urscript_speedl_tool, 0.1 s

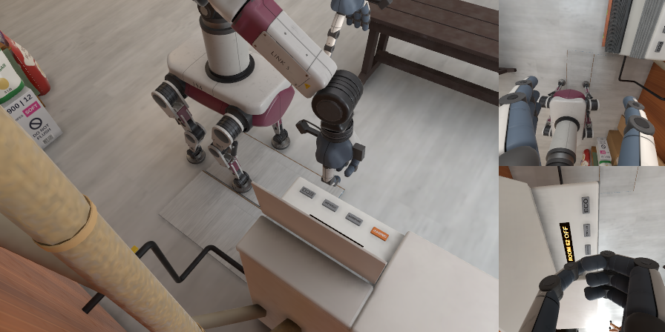R 135 699 458, 9 99 -7, 61 0 79, 0, tips 0 1 144, 23 9 112, 0 13 112, -23 10 112. L 191 596 818, 0 100 0, -61 0 -79, 126, tips 0 76 145, 23 -74 147, 0 -74 147, -23 -74 147. Camera 1519, -7 81 58, 100 8 0

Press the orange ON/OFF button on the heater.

speedl(in_tool([-0.042, 0.008, 0.035, -0.02, -0.10, 0.00]), a=5) # right
rq_move(255) # right
set_thumb([0.000, 0.016, -0.015]) # right
set_index([0.000, 0.000, 0.000]) # right
set_middle([0.000, -0.007, -0.014]) # right
set_ring([0.000, 0.000, 0.000]) # right
speedl(in_tool([0.000, 0.000, 0.000, 0.00, 0.00, 0.00]), a=5) # left
rq_move(0) # left
set_thumb([0.000, 0.000, 0.000]) # left
set_index([0.000, 0.000, 0.000]) # left
set_middle([0.000, 0.000, 0.000]) # left
set_ring([0.000, 0.000, 0.000]) # left
